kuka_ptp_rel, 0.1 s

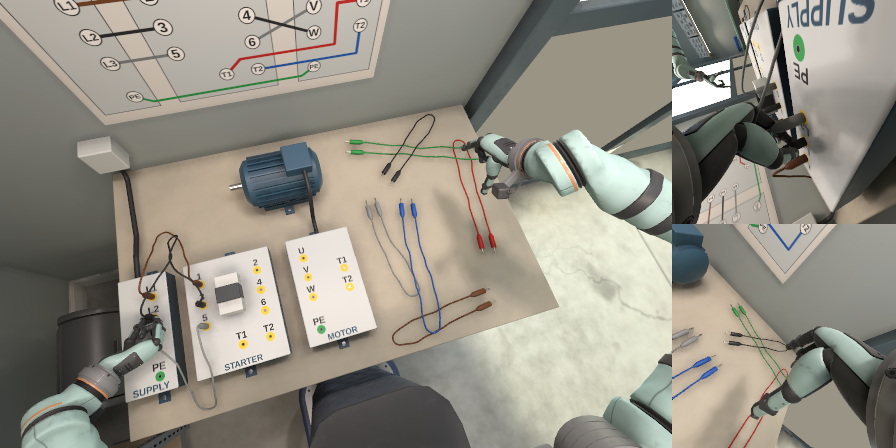R joints 107 85 -90 106 -118 70 -150, 555 -299 226, 0 0 -100, 100 0 0, 61, tips 13 -11 103, 13 89 104, 6 37 63. L joints 3 38 30 112 113 -90 -85, 452 400 80, 83 2 -56, 0 100 3, 2, tips 12 -29 104, 14 -50 105, 6 -37 59. Torso joints 231. Base. Camera 331 86 781, 30 -14 -94, -27 -96 6

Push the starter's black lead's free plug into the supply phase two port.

R: PTP_REL {A1 0.00, A2 0.06, A3 0.00, A4 0.06, A5 0.00, A6 -0.01, A7 0.01}
L: PTP_REL {A1 -0.04, A2 -0.01, A3 0.02, A4 0.06, A5 0.00, A6 0.01, A7 0.02}
L: GRIP(13.1)
L: SET_index({index_x -1.3, index_y -0.9, index_z -0.3})
